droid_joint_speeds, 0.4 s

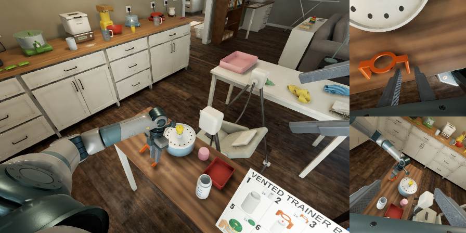R joints 70 34 -32 124 -81 83 -17, 505 -38 594, 13 80 -58, 96 5 28, 128. L joints 27 47 -39 100 -125 102 15, 493 387 68, -16 5 -99, -31 -95 1, 30. Torso joints 875. Base. Camera 127 44 807, 63 38 -68, 52 -85 0

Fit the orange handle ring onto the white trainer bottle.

[0.00, 0.00, 0.00, 0.00, 0.00, 0.00, 0.00, 0.00, -0.08, -0.04, -0.06, -0.13, -0.08, -0.17, -0.05, 0.76, 0.000, 0.000, 0.000, 0.000]
